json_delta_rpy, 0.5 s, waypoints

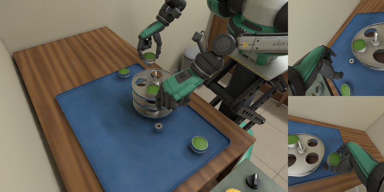R 489 -137 985, 8 22 -97, 93 -38 -1, 30, tips 15 16 125, 15 78 125, 7 43 64, -10 41 57, -22 41 52. L 561 145 990, 0 0 -100, -97 25 0, 42, tips 15 -8 124, 15 -86 126, 6 -44 74, -10 -40 66, -22 -39 60. Camera 814 461 1410, -32 -64 -69, -89 45 -1

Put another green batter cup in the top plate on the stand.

{"right": {"position": {"x": 10.1, "y": 74.1, "z": 13.3}, "rotation": {"roll": -0.2, "pitch": 0.1, "yaw": -7.2}, "grip": 0.15, "thumb": {"thumb_x": 1.0, "thumb_y": 18.6, "thumb_z": -2.9}, "index": {"index_x": 1.8, "index_y": -18.6, "index_z": -3.1}, "middle": {"middle_x": 0.0, "middle_y": 1.7, "middle_z": -1.7}, "ring": {"ring_x": -0.6, "ring_y": 2.6, "ring_z": -1.7}, "little": {"little_x": 0.0, "little_y": 1.0, "little_z": -0.9}}, "left": {"position": {"x": -37.8, "y": 62.8, "z": -61.0}, "rotation": {"roll": 0.6, "pitch": 0.0, "yaw": 31.0}, "thumb": {"thumb_x": 0.0, "thumb_y": 0.5, "thumb_z": 0.0}, "index": {"index_x": 0.0, "index_y": -0.3, "index_z": 0.0}, "middle": {"middle_x": 0.0, "middle_y": -0.1, "middle_z": -0.6}, "ring": {"ring_x": 0.0, "ring_y": -0.2, "ring_z": 0.0}, "little": {"little_x": 0.1, "little_y": -0.4, "little_z": -0.5}}}
